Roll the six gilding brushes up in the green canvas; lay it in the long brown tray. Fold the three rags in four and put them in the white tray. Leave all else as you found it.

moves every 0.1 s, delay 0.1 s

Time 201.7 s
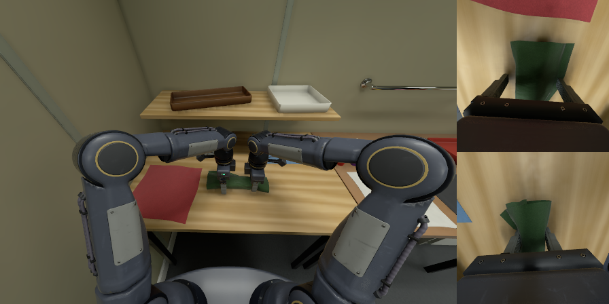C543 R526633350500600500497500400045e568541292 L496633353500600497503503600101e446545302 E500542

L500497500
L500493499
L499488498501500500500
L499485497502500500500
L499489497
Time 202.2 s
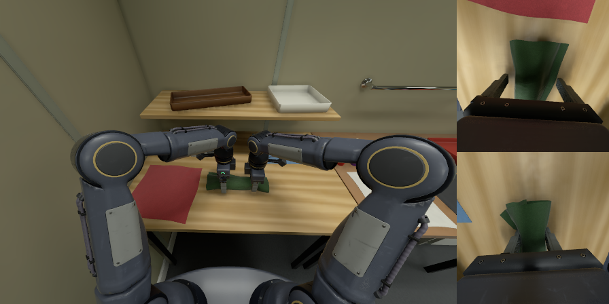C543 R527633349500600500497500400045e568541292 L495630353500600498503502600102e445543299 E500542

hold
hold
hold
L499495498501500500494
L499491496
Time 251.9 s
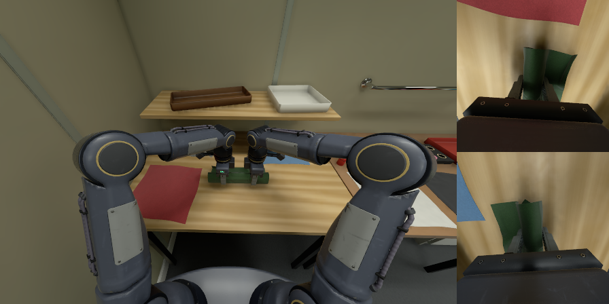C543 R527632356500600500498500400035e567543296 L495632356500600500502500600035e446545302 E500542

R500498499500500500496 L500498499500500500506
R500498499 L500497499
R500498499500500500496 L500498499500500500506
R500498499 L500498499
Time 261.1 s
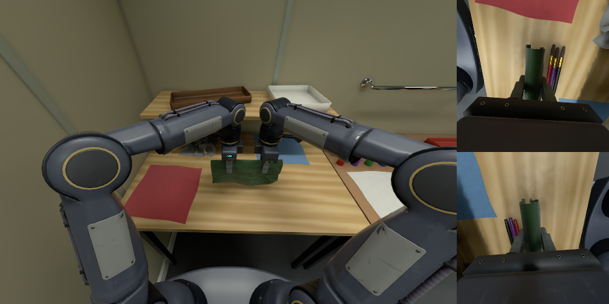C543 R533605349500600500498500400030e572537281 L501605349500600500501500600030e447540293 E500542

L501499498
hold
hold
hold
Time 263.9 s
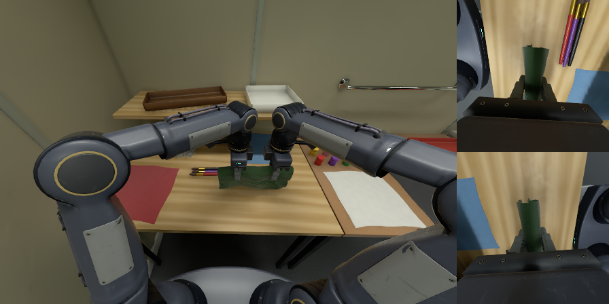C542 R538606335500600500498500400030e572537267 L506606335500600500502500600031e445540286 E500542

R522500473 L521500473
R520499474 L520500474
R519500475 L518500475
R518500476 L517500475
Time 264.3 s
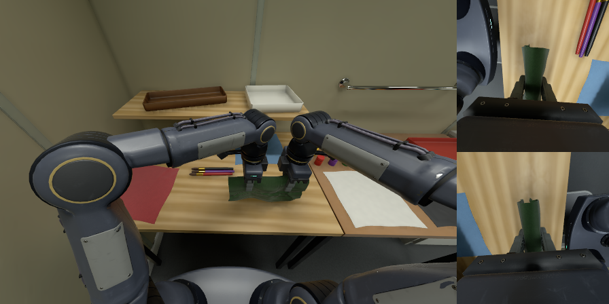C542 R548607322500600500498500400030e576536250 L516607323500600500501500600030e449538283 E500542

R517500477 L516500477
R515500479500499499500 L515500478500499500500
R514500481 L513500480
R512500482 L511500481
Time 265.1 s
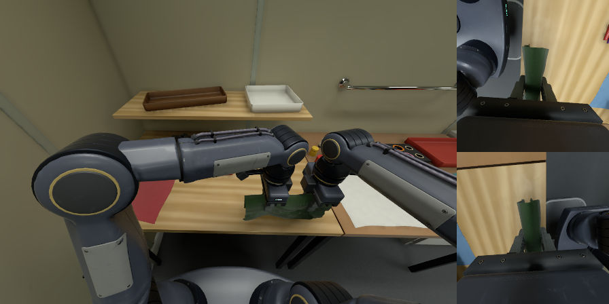C542 R559608307500600500500500400030e576538231 L527608307499600500500500600030e454537280 E500542

R506505486 L505505486
R505508488 L504508488
R503510490 L503510490
R502511492 L502511492
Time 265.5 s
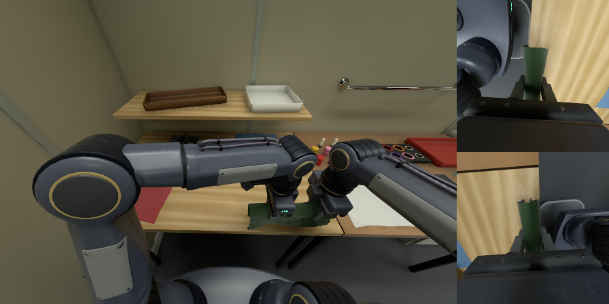C542 R561611302500600500500500400029e575539226 L529611302499600500500500600030e456537280 E500542

R501510496500500500496 L501510496
R500509500 L500509499500500499506
R499508503 L499508503
R499508505 L499508505
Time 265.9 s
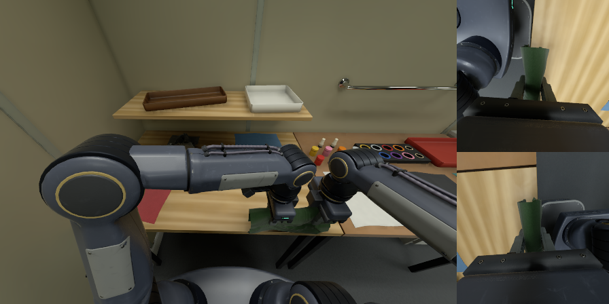C542 R561616302500600500500500400029e575539227 L529615302500600500500500600030e456537280 E500542

R499508506 L499509506
R499508508 L499508507
R499508509 L499508508
R499508510 L499508510
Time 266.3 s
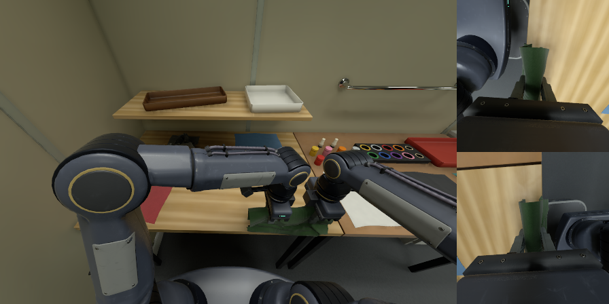C542 R561619305500600500500500400029e575538232 L529619305500600500500500600030e458538282 E500542

R500508510 L499508510
R500508510 L499508510
R499507510 L499508510
R499507510 L499507510
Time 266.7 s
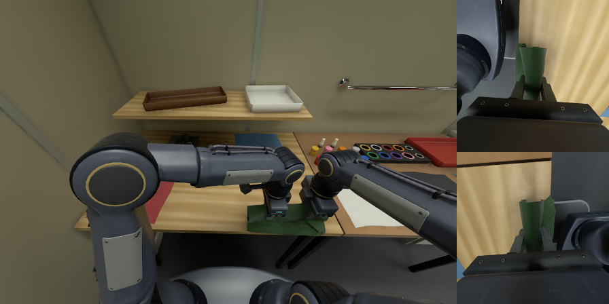C542 R561623310500600500500500400029e576537238 L529623310500600500500500600030e459540285 E500542

R499507509 L499506509
R499506509 L499507508
R500506508 L499506507
R500506507 L499506507
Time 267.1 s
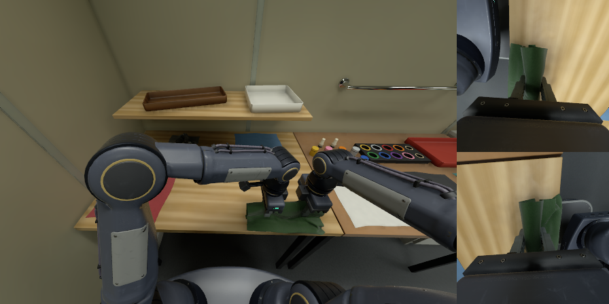C542 R561626314500600500501500400029e576536244 L529626314500600500500500600029e460541287 E500542

R499505506 L499505506
R499505506 L499506505
R500505505 L499505505
R500505505 L500505505
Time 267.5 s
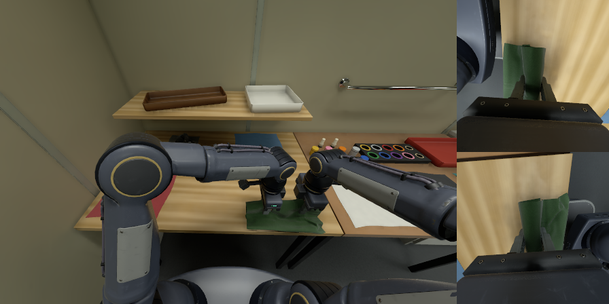C542 R561629316500600500500500400029e576536247 L529629316500600500500500600029e461542289 E500542

R499505505 L499505505
R499505505 L499505505
R499505505 L499505505
R499505505 L499505505
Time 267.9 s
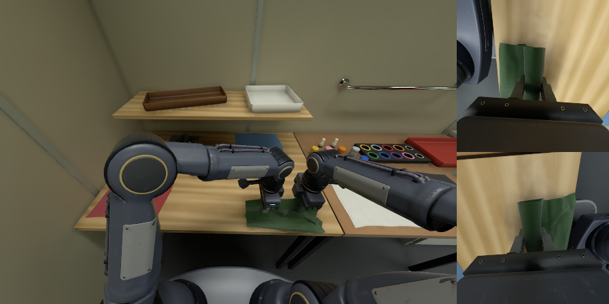C542 R561631319500600500500500400029e576536252 L529631319500600500500500600030e462544291 E500542

R499504505 L499504505
R499503505 L499503504
R499502503 L500502503
R500502502 L500502502
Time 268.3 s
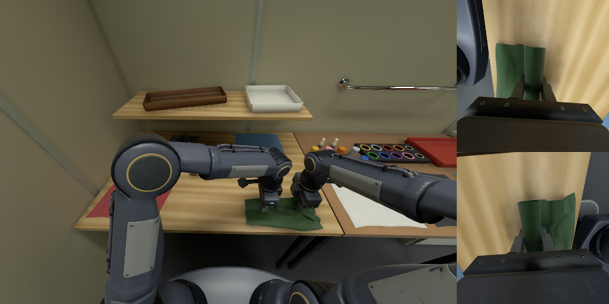C542 R561633321500600500500500400029e576536255 L529633321500600500500500600030e463545292 E500542

L500501501
R499500501 L499500501
L499500500
hold
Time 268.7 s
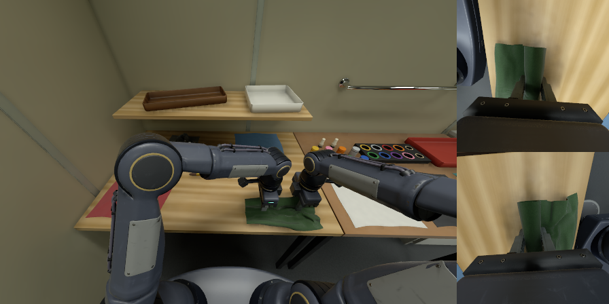C542 R561634322500600500500500400029e576536255 L529634322500600500500500600030e463545293 E500542

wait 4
L499499499
hold
hold
R499499499500500500517 L499499499500500500516
hold
L499499499
hold
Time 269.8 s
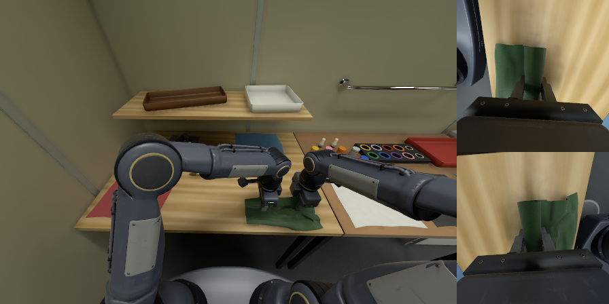C542 R561634322500600500500500400033e576536255 L529634322500600500500500600032e463545293 E500542

hold
hold
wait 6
R500497499 L499497499
R500494499 L499494499
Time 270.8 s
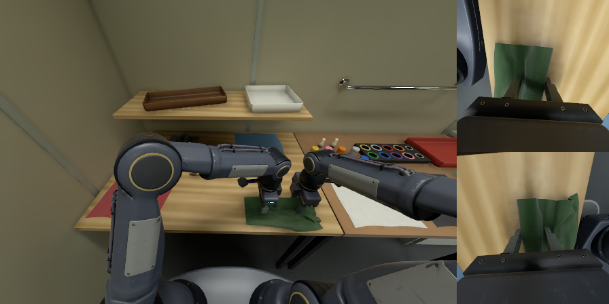C542 R561634322500600500500500400046e576536255 L529634322500600500500500600046e463545293 E500542

R499490499 L499490499
R499488499 L499487499
R499486500 L499486499
R499485500 L499486499
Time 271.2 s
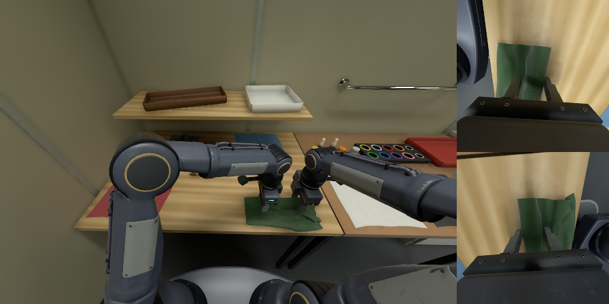C542 R561630322500600500500500400046e576536253 L529630322500600500500500600046e462544291 E500542

R499486499 L499485500
R499486499 L500486499
R500486498 L499486498
R500485497 L498486498
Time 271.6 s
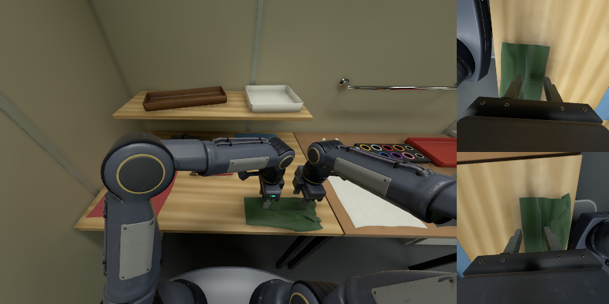C542 R561625322500600500500500400046e576536251 L529624322500600500500500600046e461543290 E500542

R501485494 L497485495
R502485492 L496485491
R503486489 L495486488
R503489487 L494490487
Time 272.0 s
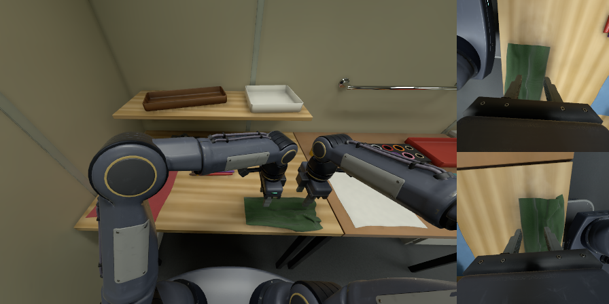C542 R562618320500600500500500400046e576536246 L528618320500600500500500600046e459541288 E500542

R503494486 L494494486
R503498486 L495497486
R503499486 L495499486
R503500486 L495500487
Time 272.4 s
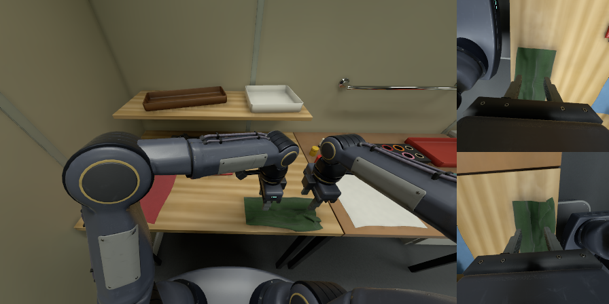C542 R564616314500600500500500400046e576536238 L526616314500600500500500600046e455539284 E500542

R502500488 L496500488
R502499490 L497499489
R501499492 L497499492
R501499495 L498499495
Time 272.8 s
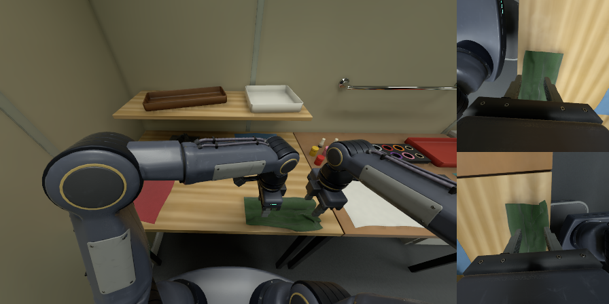C542 R565616310500600500500500400046e575537234 L525615309500600500500500600046e453538282 E500542

R500499497
hold
hold
hold
R499503498500500500497 L499504498500500500497
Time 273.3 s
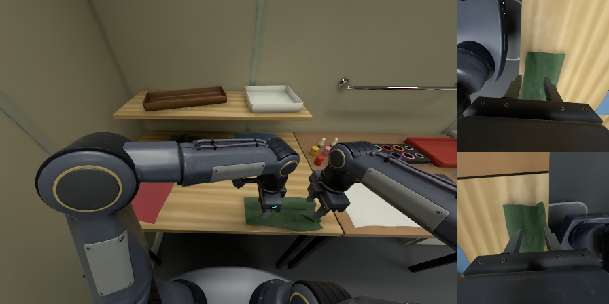C542 R565616309500600500500500400046e575537233 L524615308500600500500500600046e453538282 E500542

R499508496 L499508496
R500514494 L499514495
R500517494500500499497 L499517494
R499518493 L499519493
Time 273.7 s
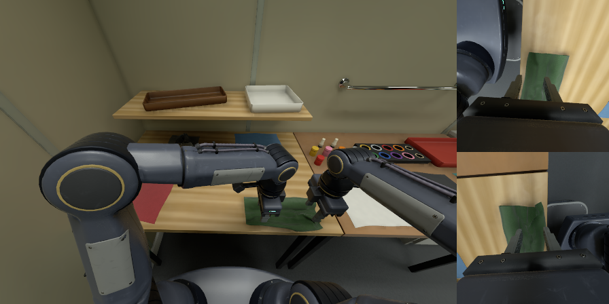C542 R566621307500600500500500400041e575537234 L524621307500600500500500600043e454538282 E500542

R499518493500500500497 L499518494500500500497
R499517495 L500517495
R499515496500500500497 L500515496501500500497
R499512497 L499512497
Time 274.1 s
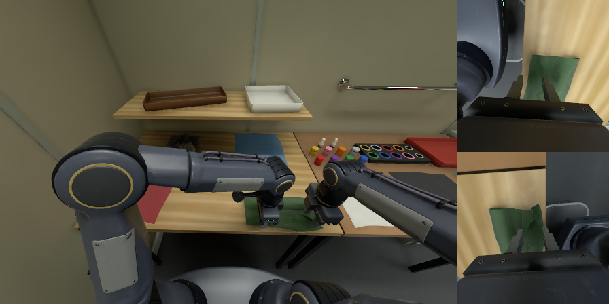C542 R565629305500600500500500400035e575537235 L524629305500600500500500600037e456539283 E500542

R500510499501500500497 L499510498500500500497
R500509499 L499509499
R499508499500500500497 L499508500500500500497
R499506499 L499506500
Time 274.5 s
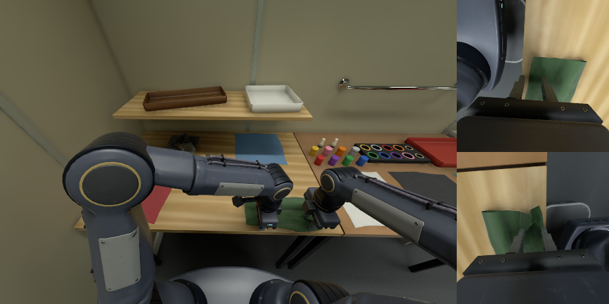C542 R565633305500600500500500400029e575537237 L524633305499600500500500600031e457539284 E500542

R499505499500500500497 L500505499500500500497
R499504499 L500504499
R499502500500500500497 L499502499500500499497
hold
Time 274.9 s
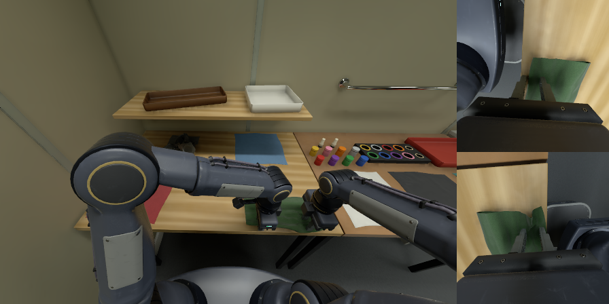C542 R565635305500600500500500400023e575536238 L524635305500600500500500600025e458540285 E500542

R500501499 L499500499500500500500
hold
hold
R499501499500500500497 L500500499500500500497
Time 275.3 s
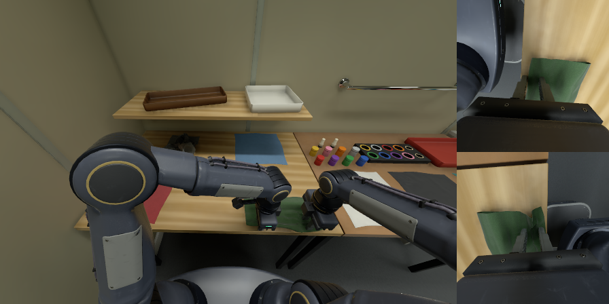C542 R565635305500600500500500400023e575536238 L524635305500600500500500600025e458540285 E500542

hold
R499501499500500499497 L499500499500500500497
hold
R499501499500500500497 L499500500500500500497
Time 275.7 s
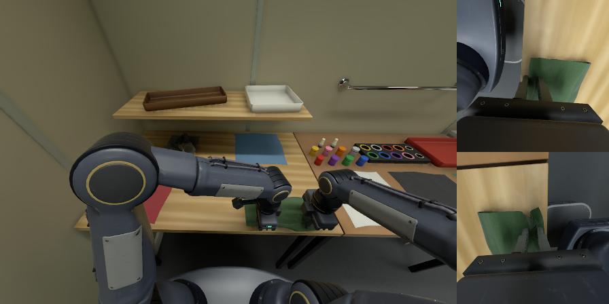C542 R565635305500600500500500400018e575536238 L524635305500600500500500600019e458540285 E500542

hold
R500501499500500500497 L500500499500500500497
hold
R500501499500500500497 L500500499500500500497
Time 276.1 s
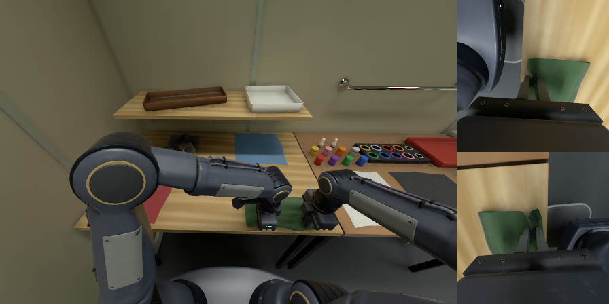C542 R565635305500600500500500400012e575536238 L524635305500600500500500600013e458540285 E500542

hold
R499501499500500500497 L499500500500500500497
hold
hold
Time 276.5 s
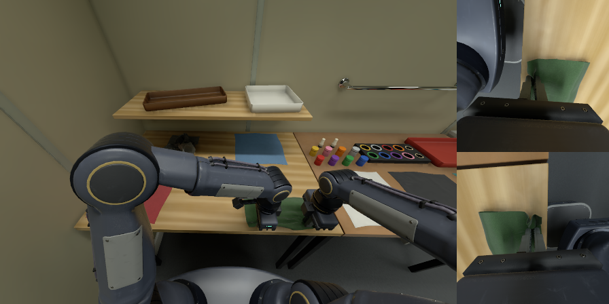C542 R565635305500600500500500400006e575536238 L524635305500600500500500600007e458540285 E500542

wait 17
R499500499500500500497 L499500499500500500497
L499499499
R500498499 L499498499
R500496500500500500504 L499496500
R499495501 L499495500
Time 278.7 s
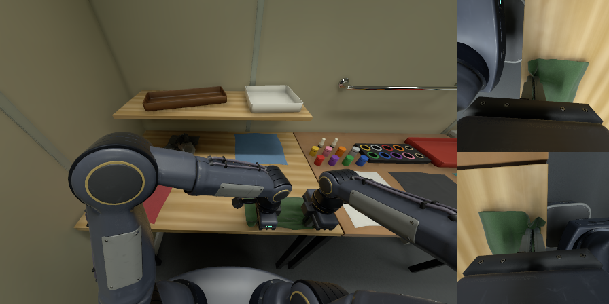C542 R566634305500600500500500400002e575536237 L524634305500600500500500600002e458539285 E500542

R499494501500500500504 L499493500
R499492501 L499492501500500500497
R499490502 L500490502
R499488503 L499488502
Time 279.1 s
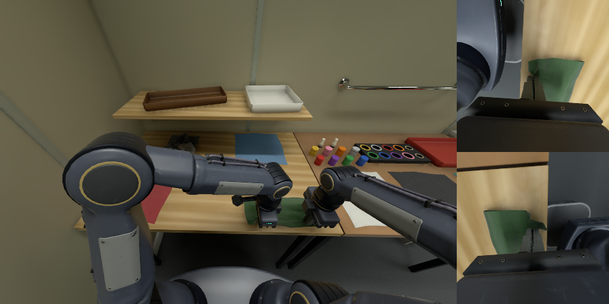C542 R565631306500600500500500400002e575537237 L524631305499600500500500600002e457539284 E500542

R499487503 L499487502500500499504
R499486503 L499486504
R500485504 L499486505
R500485505 L500486505
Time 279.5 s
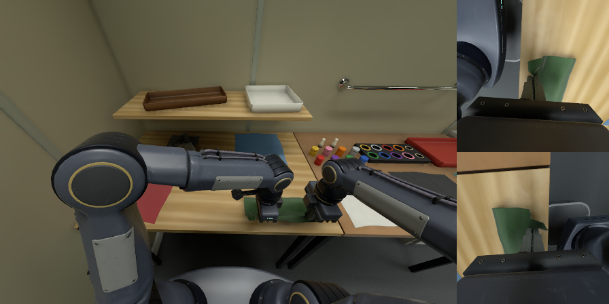C542 R565626307500600500500500400002e575537236 L524626307500600500500500600002e455538283 E500542

R499486505 L500486505
R499487506 L499487506
R499487507 L499487507
R499487508 L499487508
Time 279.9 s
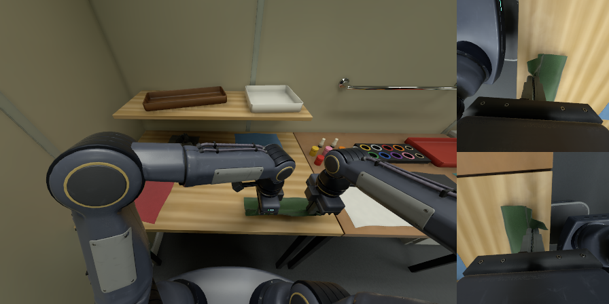C542 R565620310500600500500500400002e575537237 L524620310500600499500501600002e454538283 E500542

R499487510 L499487510
R499487512 L499487512
R500488512 L499488513
R500489513 L500490513
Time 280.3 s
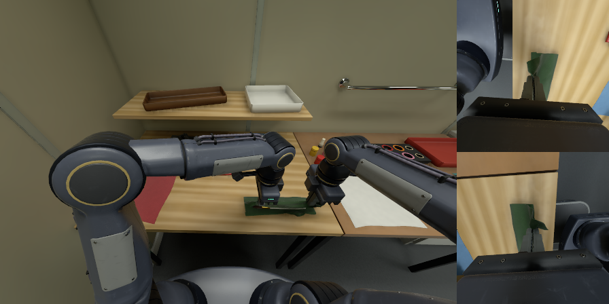C542 R565614315500600500500500400002e576536240 L524614315500600499500501600002e454539284 E500542

R499491513 L499492513
R499492514 L499493514
R499493514 L499493514501500500500
R499494514 L500494514
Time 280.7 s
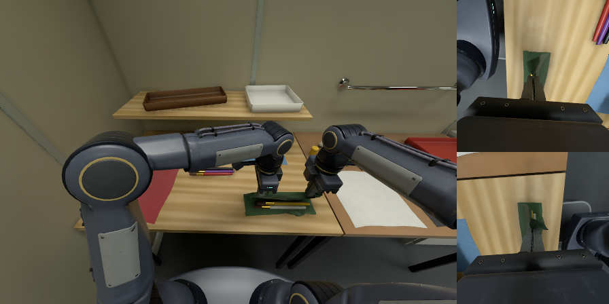C542 R565611322500600500500500400002e576536246 L524611322500600500500500600002e455540286 E500542

R499495515 L499494515
R499495516 L499495516
R499496516 L499496516
R499497516 L499497515
